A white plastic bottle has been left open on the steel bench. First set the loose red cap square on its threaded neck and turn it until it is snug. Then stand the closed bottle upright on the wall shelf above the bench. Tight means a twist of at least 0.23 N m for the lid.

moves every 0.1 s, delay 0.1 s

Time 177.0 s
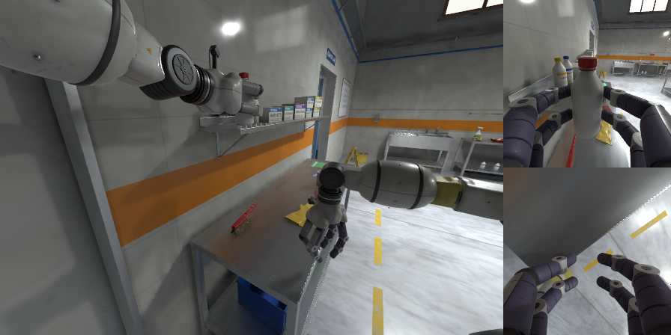C518 R576644403500600500594500533045t530465735i529535735m471535735r471466735e676560340 L496498423540514590591500459059t529542734i529457734m471458734r471543734e415463241

Le513497496
Le514496495
L498498504t500485496i499525493m499524493r499479495e510499501
L497499513e501505510
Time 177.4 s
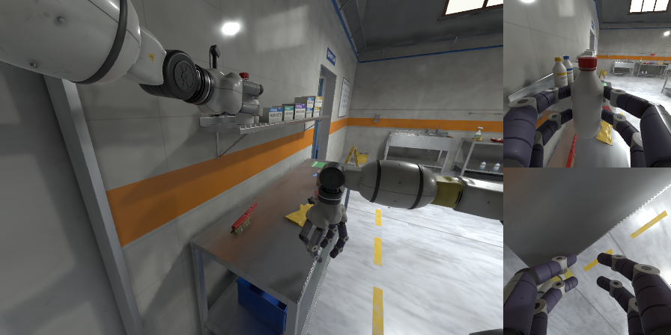C518 R576644403500600500594500533045t530465735i529535735m471535735r471466735e676560340 L496498423540514590591500459059t529542734i529457734m471458734r471543734e420461239

L493501527e493514524
L491501538e486522535
L489500546e481530544
L487499549e481535547
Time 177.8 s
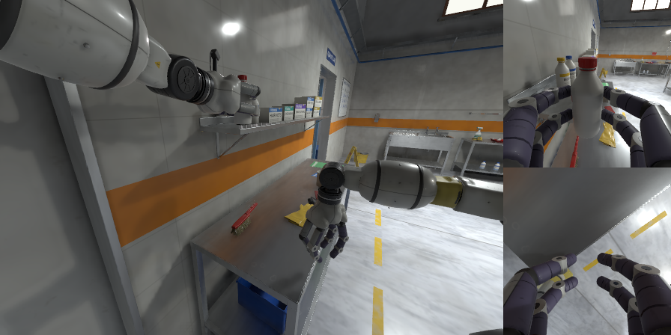C518 R576644403500600500594500533045t530465735i529535735m471535735r471466735e676560341 L494499434540515590591500460059t529542734i529457734m471458734r471543734e417467249

L487499550e480541549
L487499552e483548551
L486501554e486556554
R500500501 L485506554e492559551
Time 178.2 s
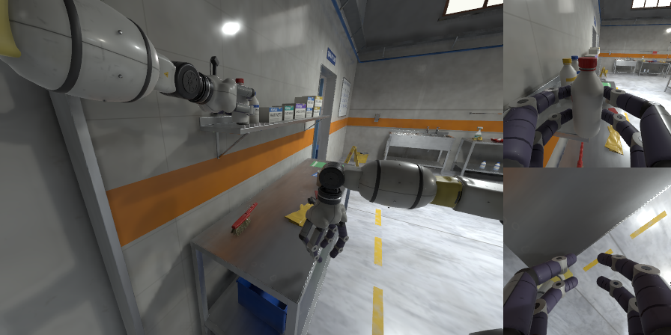C518 R576644403500600500594500533045t530465735i529535735m471535735r471466735e676560341 L490498454540516590591501459059t529542734i529457734m471458734r471543734e410484270

L490512536e499540531
R501499499 L496513515e501517513
L500511501e501500501
R500499499 L501510499e502495497
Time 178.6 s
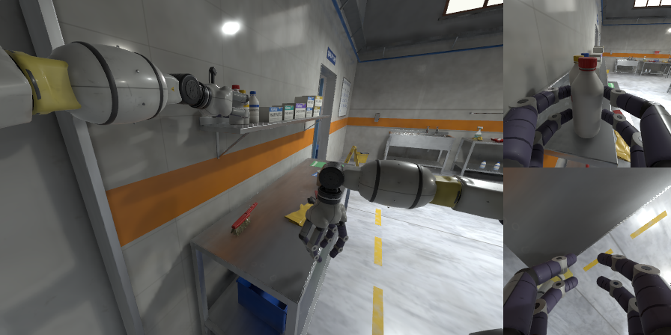C518 R576644403500600500594500533045t530465735i529535735m471535735r471466735e676560341 L485503470541516590591500459059t529542734i529457734m471458734r471543734e407503285

L502506501e502496498
L501504500e502498500
Le502499500
L501504500
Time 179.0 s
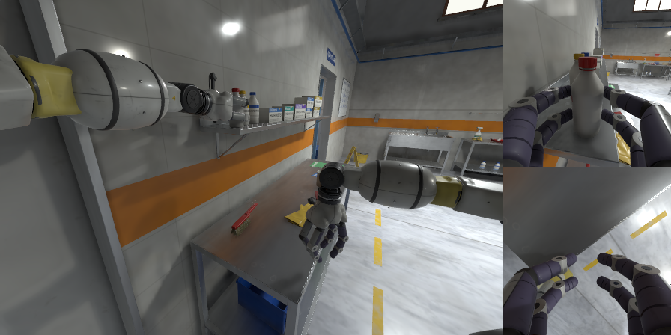C518 R576644403500600500594500533045t530465735i529535735m471535735r471466735e676560341 L485506470540513591591500460059t529542734i529457734m471458734r471543734e407502285

R500500500 Li499523493m499523493r499480495
L501505500t500493498i499511497m499511497r499490498
Lt500501500i500500501m500500501r500500501
Lt500502500i500498500m500498500r500502500
Lt500504500i500496500m500496500r500504500
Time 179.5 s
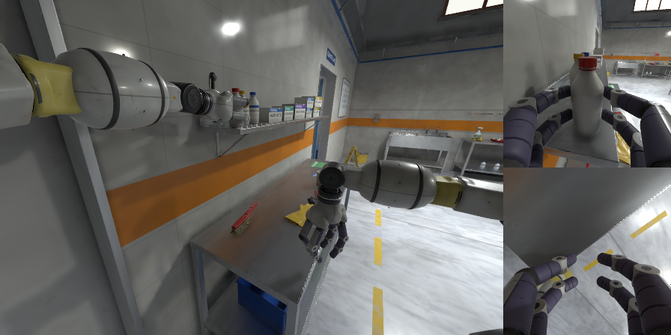C518 R576644403500600500594500533045t530465735i529535735m471535735r471466735e676560341 L485506470540513591592500460062t529543734i529456734m471457734r471544734e408502285

Lt500511500i500489500m500489500r500511500
Lt500513500i500487500m500487500r500512500
Lt500508500i500492500m500491500r500508500
Lt500502500i500498500m500497500r500502500
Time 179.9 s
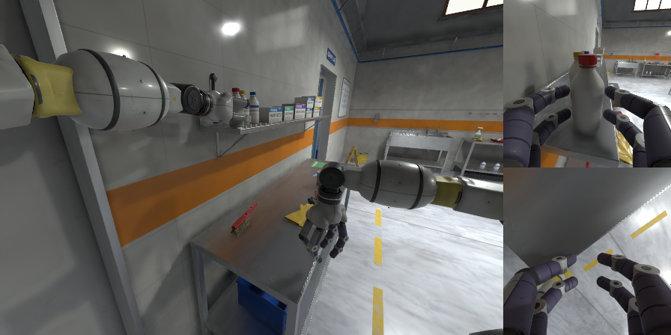C518 R576644403500600500594500533045t530465735i529535735m471535735r471466735e676560341 L485507470540514591591500460082t529554734i529446735m471447734r471554735e408502284

hold
hold
L498500496
L495499489
L492497480
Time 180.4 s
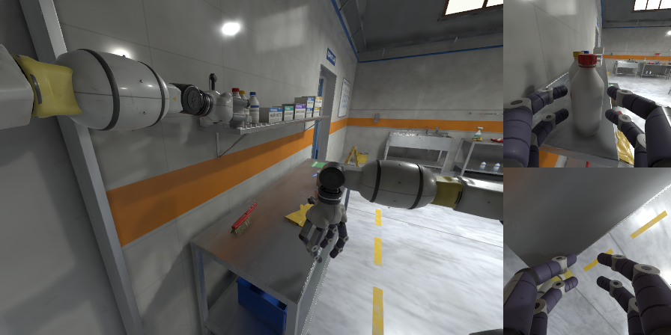C518 R576644403500600500594500533045t530465735i529535735m471535735r471466735e676560340 L485507470540514591591500460086t529556734i529444735m471444734r471556735e407501284

L489497473
L485497466
L482498458
L479496451
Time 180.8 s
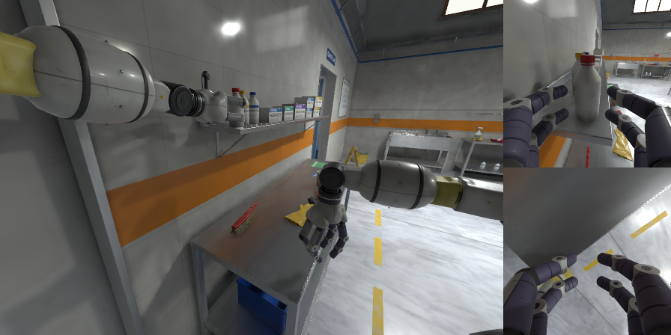C518 R576644403500600500594500533045t530465735i529535735m471535735r471466735e676560340 L480506459540512591592500460086t529556734i529444735m471444734r471556735e404488272

L480496450498501501500
L482497454
L484499460
L488498468
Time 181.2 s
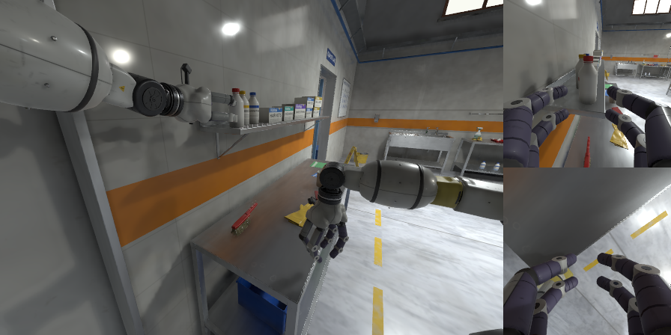C518 R576644403500600500594500533045t530465735i529535735m471535735r471466735e676560341 L470504438540512591592500460086t529556734i529444735m471444734r471556735e398472252

L492498476
L495499488
L499501497
hold
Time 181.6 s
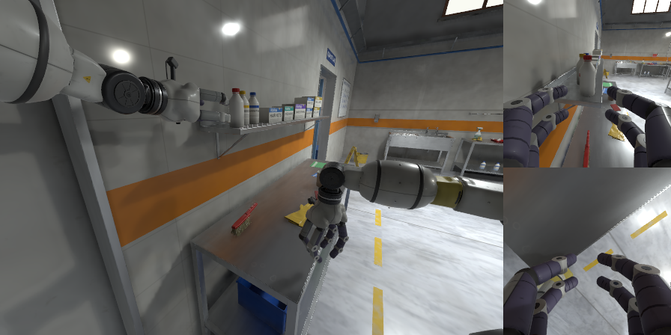C518 R576644403500600500594500533045t530465735i529535735m471535735r471466735e676560341 L466503427540513591592500460086t529556734i529444735m471444734r471556735e394467242

hold
hold
hold
hold
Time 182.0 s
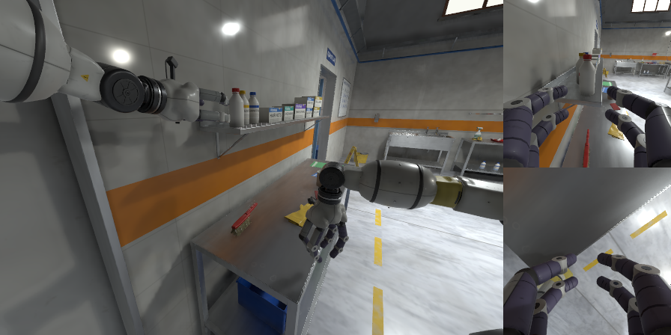C518 R576644403500600500594500533045t530465735i529535735m471535735r471466735e676560341 L466504427540514591591500459086t529556734i529444735m471444734r471556735e393467242

L500500500
hold
hold
hold
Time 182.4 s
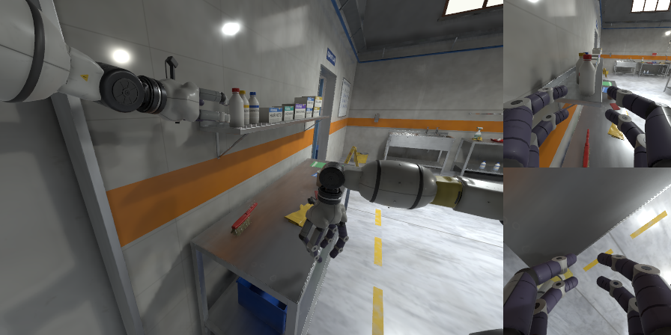C518 R576644403500600500594500533045t530465735i529535735m471535735r471466735e676560341 L466504427540514590591500459086t529556734i529444735m471444734r471556735e393467242

hold
hold
hold
hold
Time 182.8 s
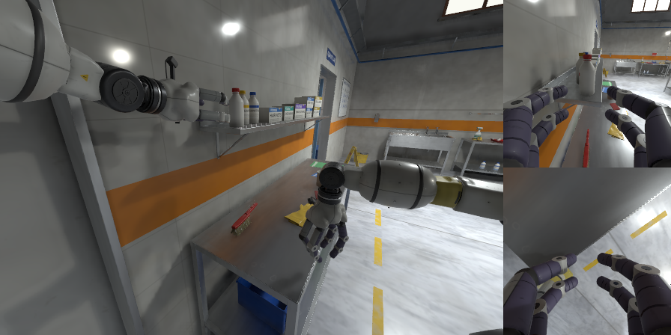C518 R576644403500600500594500533045t530465735i529535735m471535735r471466735e676560341 L466504427540514590591500459086t529556734i529444735m471444734r471556735e393467242

hold
hold
hold
hold
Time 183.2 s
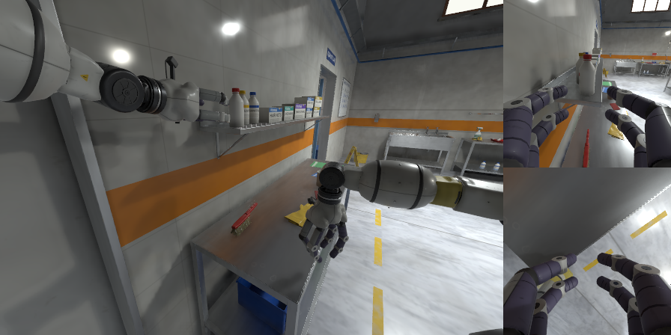C518 R576644403500600500594500533045t530465735i529535735m471535735r471466735e676560341 L466504427540514590591500459086t529556734i529444735m471444734r471556735e393467242

done
